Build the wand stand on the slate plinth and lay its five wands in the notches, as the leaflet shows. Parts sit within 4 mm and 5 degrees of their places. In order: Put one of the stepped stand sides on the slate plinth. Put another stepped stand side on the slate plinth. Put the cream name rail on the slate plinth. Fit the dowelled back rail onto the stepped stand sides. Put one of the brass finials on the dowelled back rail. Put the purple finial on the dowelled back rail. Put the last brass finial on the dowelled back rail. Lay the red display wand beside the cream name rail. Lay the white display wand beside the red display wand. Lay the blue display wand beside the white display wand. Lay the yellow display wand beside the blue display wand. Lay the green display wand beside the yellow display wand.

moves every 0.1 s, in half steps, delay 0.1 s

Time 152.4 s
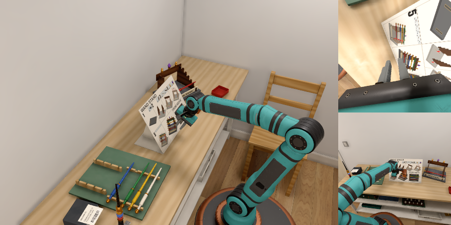C537 R520776583466591522422459548019

R451524375498492502500
R449526375498492500500
R447526375498492500500
R447526375498490502500
R445526376498492502500
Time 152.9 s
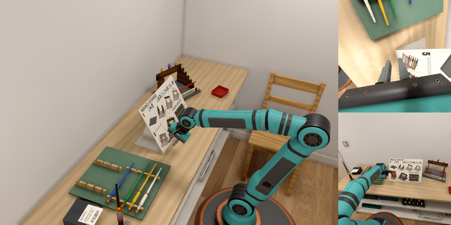C537 R509782555465591520420459543019

R447526375498492502500
R447526375498492500500
R447524373498492500500
R448520371498492500500
R450516371498492500500
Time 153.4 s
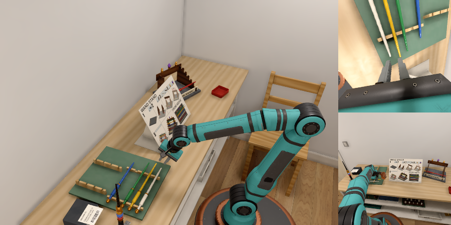C537 R497788528463591519417459538019

R454512372
R459506375496494501500
R470502390
R480502412498496500500
R486512448
